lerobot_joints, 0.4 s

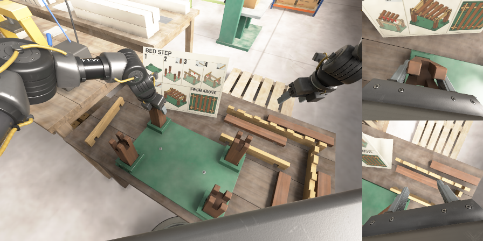R joints 113 75 -113 117 -73 -9 -44, 475 -488 256, 34 -3 -94, -9 -100 0, 72. L joints 91 2 -115 72 -51 -1 -58, 628 5 131, 24 -19 -95, -64 -77 0, 64. Torso joints 791. Base. Head -10 53. Camera 123 -13 699, 59 -10 -80, -17 -98 0
{"right_j1.pos": 113.4, "right_j2.pos": 75.0, "right_j3.pos": -112.7, "right_j4.pos": 117.3, "right_j5.pos": -73.4, "right_j6.pos": -9.1, "right_j7.pos": -44.0, "right_grip.pos": 65, "left_j1.pos": 91.2, "left_j2.pos": 2.4, "left_j3.pos": -115.4, "left_j4.pos": 71.9, "left_j5.pos": -50.9, "left_j6.pos": -0.9, "left_j7.pos": -57.6, "left_grip.pos": 58, "t1.pos": 791.2, "forward.pos": 0.0, "left.pos": 0.0, "turn_left.pos": 0.0, "pan.pos": -10.0, "tilt.pos": 53.1}

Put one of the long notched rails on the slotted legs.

{"right_j1.pos": 113.4, "right_j2.pos": 74.9, "right_j3.pos": -112.7, "right_j4.pos": 117.3, "right_j5.pos": -73.4, "right_j6.pos": -9.1, "right_j7.pos": -44.0, "right_grip.pos": 65, "left_j1.pos": 91.3, "left_j2.pos": 2.4, "left_j3.pos": -115.3, "left_j4.pos": 72.0, "left_j5.pos": -51.0, "left_j6.pos": -0.9, "left_j7.pos": -57.6, "left_grip.pos": 65, "t1.pos": 791.2, "forward.pos": 0.1, "left.pos": 0.0, "turn_left.pos": 0.0, "pan.pos": -10.0, "tilt.pos": 53.1}
